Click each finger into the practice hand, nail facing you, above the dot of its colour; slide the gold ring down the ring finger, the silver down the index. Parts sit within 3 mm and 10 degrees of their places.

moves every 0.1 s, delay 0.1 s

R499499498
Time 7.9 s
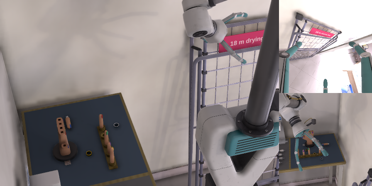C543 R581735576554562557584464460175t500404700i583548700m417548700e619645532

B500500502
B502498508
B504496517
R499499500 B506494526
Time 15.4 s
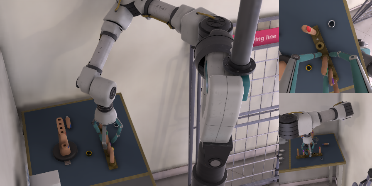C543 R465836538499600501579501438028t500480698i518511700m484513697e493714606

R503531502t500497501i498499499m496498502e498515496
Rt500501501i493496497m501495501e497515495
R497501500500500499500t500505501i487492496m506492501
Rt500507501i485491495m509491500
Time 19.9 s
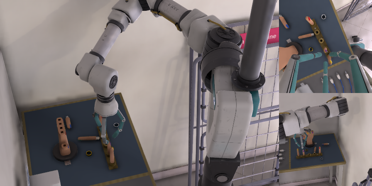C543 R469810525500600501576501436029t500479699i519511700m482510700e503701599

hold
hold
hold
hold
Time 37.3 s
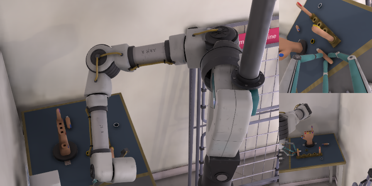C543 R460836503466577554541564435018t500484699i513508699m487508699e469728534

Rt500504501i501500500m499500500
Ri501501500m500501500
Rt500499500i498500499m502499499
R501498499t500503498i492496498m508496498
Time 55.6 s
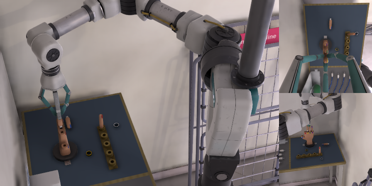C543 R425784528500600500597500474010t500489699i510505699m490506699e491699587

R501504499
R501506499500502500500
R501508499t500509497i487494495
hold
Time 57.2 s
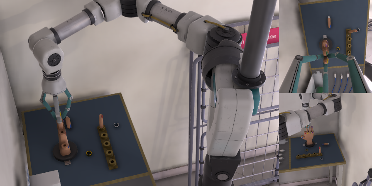C543 R425789528499600499594500467009t500489698i510506698m490506698e490701587

R501499499
R501494499
R501491499
R502491499
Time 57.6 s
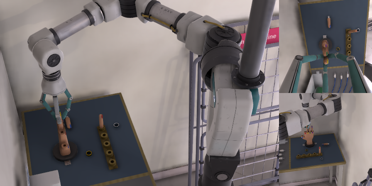C543 R425789528500600499594500467010t500489699i510506699m489505698e490702587

hold
hold
hold
R501495498t500507498i491494496m511495496
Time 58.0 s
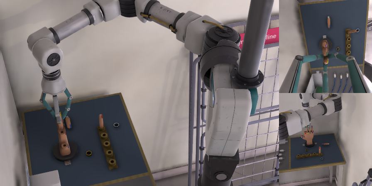C543 R425789528500600499594500467010t500489699i509507699m489506699e491701587

Rt500502499i497498499m504498499
Rt500499500i501500500m499500500
Rt500498500i501500500m499501500
R502497499t500498500i501501500m498501500
R501497499t500498500i501501500m498501500
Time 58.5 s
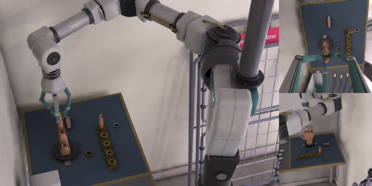C543 R425788528500600499594500467014t500488699i512507700m488506699e490701587

R501488499t500494500i505503499m495503500
R502478501t500489501i510505500m491506500
R508467511500503500500t500489500i509505500e512483511
R515466524500506500500t500493500i506503500e520485519
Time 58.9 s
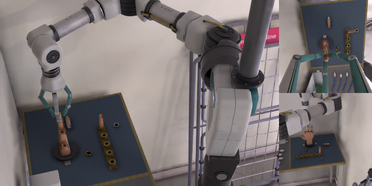C543 R425785528500600499594500467026t500481699i517510699m482510700e491700587

R515483541500510500500e529493527
R512507552500511499500i501500500e529505527
R504531556500512499500
R499545553501512499500
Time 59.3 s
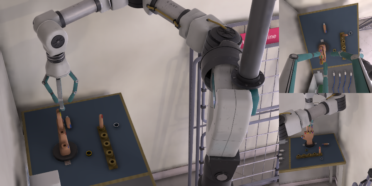C543 R429780542500600499591500458039t500474699i522513699m478513700e501697597

R496554547501512500500
R495558542501511501500
R493562536501511501500
R492564531501512501500
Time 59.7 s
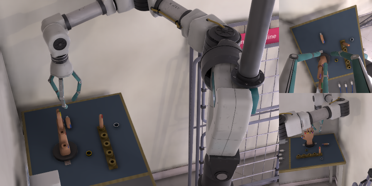C543 R428795556501600499585499447039t500474699i523513699m478513700e503703599

R490567524501512500500
R490567518501512501500
R490564511500511501500e486531485
R492558506500510501500
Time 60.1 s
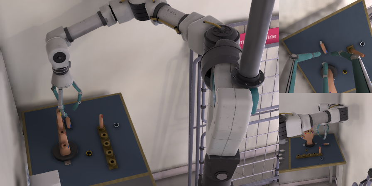C543 R424817566501600500577499436039t500474699i523513699m478513700e502713597

R495546502
R498533500501504501500
R500518499
hold
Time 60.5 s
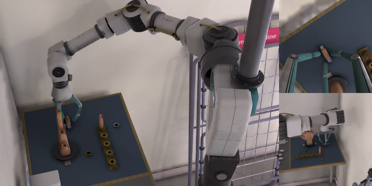C543 R422834567501600500571499430039t500474699i523513699m478513700e498721593

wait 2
R501499498
hold
Rt500504500i496497500m505498500
R501499499
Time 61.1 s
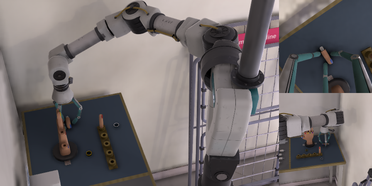C543 R422837567500600500570500429039t500474699i523513699m478513700e498722592

Rt500504500i496498500m504497500
Rt500504500i496498500m504497500
R501499499t500504500i496498500m504497500
Rt500504500i496498500m505498500
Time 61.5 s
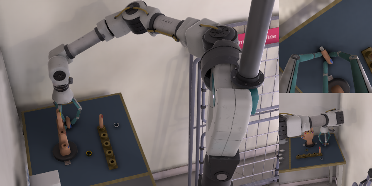C543 R422837567500600500570500429028t500479699i518510699m483510700e498723592

Rt500504500i500499500m505498500
Rt500501500i498499499m502499499
Rt500504498i492495497m507496497
Rt500507497i485492495m511494495
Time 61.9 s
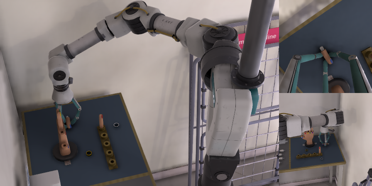C543 R422837567500600500570500429022t500483699i517510700m486508700e498723592

R501496499500498500500t500509497i484491494m513494495
R502490499500494500500m512496496
R503488499500487500500m511499497
R504491499500478500500i486492495
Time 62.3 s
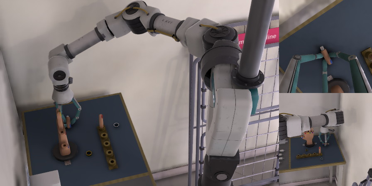C543 R422836567500600500572500431017t500485698i515509699m489504698e498722592

R506496500500471500500m511500497
R506499500500467500500
R506502500500469500500i486491495m511500497
R505505500500475500500
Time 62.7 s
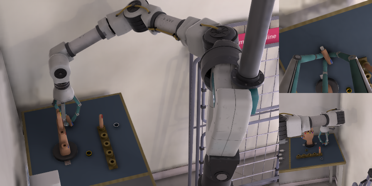C543 R423835568500600500591500458017t500486698i516509699m489505698e499722594

R503506499500484500500
hold
R501501499500497500500m511501497
hold
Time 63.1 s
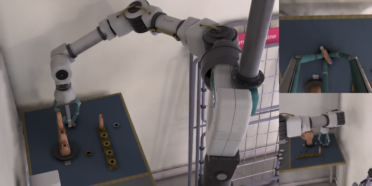C543 R424837568500600500597500475017t500486698i516509699m489505698e499723594

R501498499i485492495m510495496
hold
hold
hold
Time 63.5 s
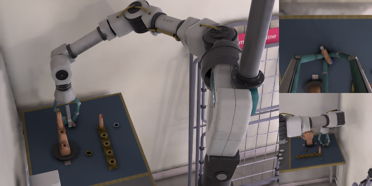C543 R424837568500600500597500476016t500486698i516509700m490504697e499723594

R501499499t500503499i493496498m505499499
Rt500499500i501500500m500501500
Rm499501500
Rt500498500i501501500m498502500
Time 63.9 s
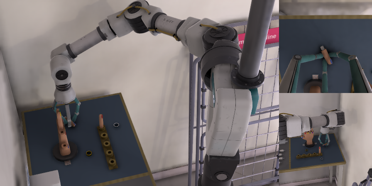C543 R424837568500600500597500476017t500486698i517510700m489503698e499723594

Rt500498500i501501500m498502500
R501496499t500497500i502501500m498502500
R501490498501500501500
R502484498503502503500m497503500
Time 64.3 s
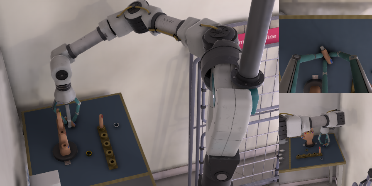C543 R424837568500600500597500476022t500483698i519511700m487505698e499723594

R504484497507508507500t500498501i500500499m496504501
R507488496512514513500t500497501
R508492495514518517500i499500500m497503502
R508494493515519520500t500498501m498502501
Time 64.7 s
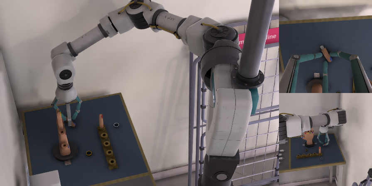C543 R424833568494600507595508469028t500480699i519511699m483509698e501719596

R508495493514519521500e497490499
R508496493514519523500
R509497494513519524500
R508498494512519524500
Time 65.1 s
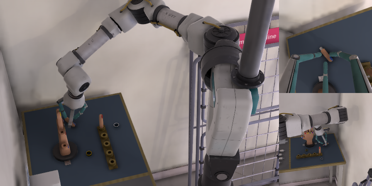C543 R426831568472592529579539453031t500478700i519511700m481511699e501715596

R506502496510516523500
R503507497508513520500
R501512500505508514500
R499515502
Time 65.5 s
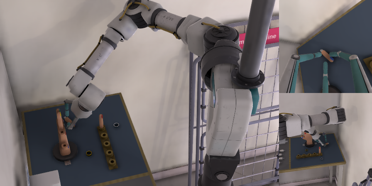C543 R427831568458580543559560446031t500478700i519511700m481511699e499718594

R498511502
hold
R500501500
hold
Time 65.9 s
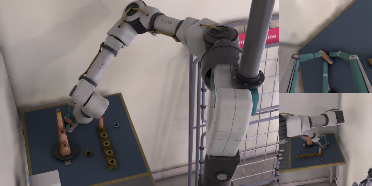C543 R426835569455576546553565445031t500478700i519511700m481511699e498722592

hold
hold
R500500499500501500500t500503500i497498500m502499500
R500501499500502500500t500505500i495497500m504498500
Rt500505500m504498500
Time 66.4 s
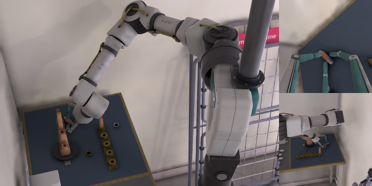C543 R426835569455576546553565445030t500479700i518511700m481511699e498723592

Rt500505500i495497500m504498500
Rt500505500i495497500m504498500
R501499499t500505500i499500500m504498500
Rt500503499i496498498m503498499
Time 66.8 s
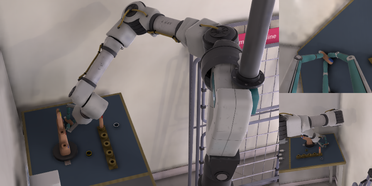C543 R426836569456576547553565445018t500485700i513508700m486508700e497723591

Rt500506497i490495496m508495497
Rt500508497i488493496m510494496
R501498499i489494496m510495496
R501490499t500506498
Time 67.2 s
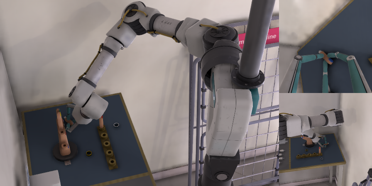C543 R425836569456576547553565445015t500487699i512507699m486507699e497723591

R501481499499500499500e503487506
R504472497494500494500
R509468493489500488500i489496496m511497496
R515469490484500483500
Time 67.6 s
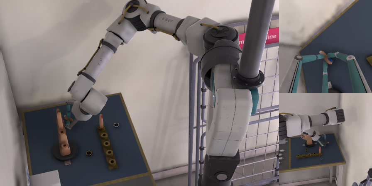C543 R426830568458579544555561443013t500489698i512506699m487506699e498720593

R519472486481500481500
R521476483479500480500i488496496m511497496
R522480482479500479500t500505499i486496495m513496496
R523483482478499479500t500506498i484495494m514495495
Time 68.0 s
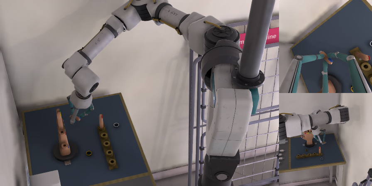C543 R433823563477594526565535433013t500489698i512506699m487507699e504713599

R524485481478499479500t500504499i486496495m513496496
R525487481478499480500t500505498i484495494m515496495
R525490481479500480500t500502500i488497496m512498497
R526493481479500480500m512498496
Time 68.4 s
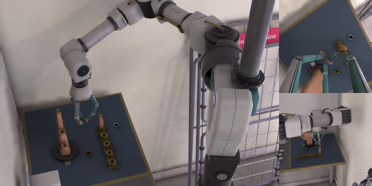C543 R443819555500600502570502429013t500490698i512506699m487507699e509712603

R525495481479500480500t500501500i487497496m512497496
R526498480478499480500
R525501480478499480500
R526505480479499480500m513497496
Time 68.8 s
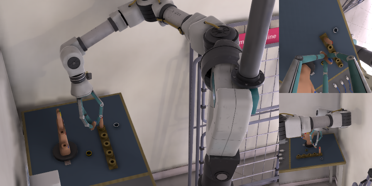C543 R453817548523595479567469433013t500489699i512506699m487507699e510716603

R525509481479500480500
R522513483481500482500
R518515486484500484500
R512511491489500490500t500501500
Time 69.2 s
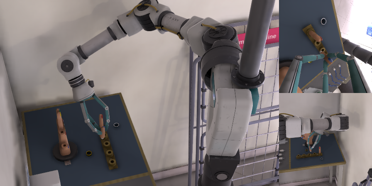C543 R461820541543580458557440444013t500489699i512506699m487507699e508724600

hold
hold
Ri486498495
hold
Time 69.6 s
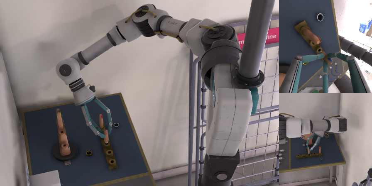C543 R464822539548574452553433448014t500489699i512506699m487507699e507729598

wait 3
R502499500
hold
hold
R502500499502500501500
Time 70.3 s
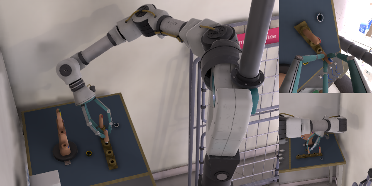C543 R464822539548574452553433448014t500489699i512507699m487507699e507729598

R502500498504500503500
R502501498
R501501499
R501502499
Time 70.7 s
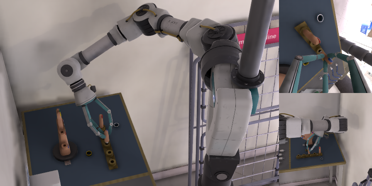C543 R464822539546576455554435446014t500489699i512507699m487507699e508729598

R500503499e497500498
R501505499
R501506499
R501508499
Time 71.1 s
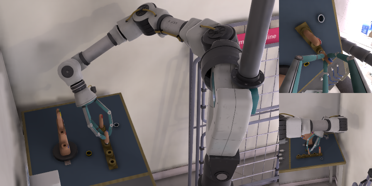C543 R464824539546577455554436446014t500489699i512507699m487507699e507728598

R501508499m514497496
hold
hold
Rm514497495
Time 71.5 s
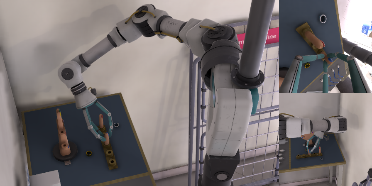C543 R464827539546577455555436446014t500489699i512507699m487507699e507730597

hold
Ri487497496
Rt500501500m513497496
R501499499i493499498m507499498
R501500499t500500499i499500500m500500501
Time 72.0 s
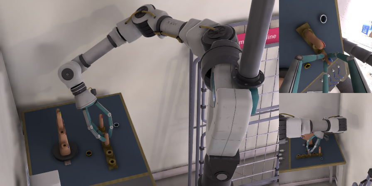C543 R464827539546577455555436446014t500489699i512507699m487507699e507730597

Rt500499500i501501500m499500500
Rt500498500i501501500m499501500
Rt500497500i502501499m499501499
R501498499t500496500m498501499
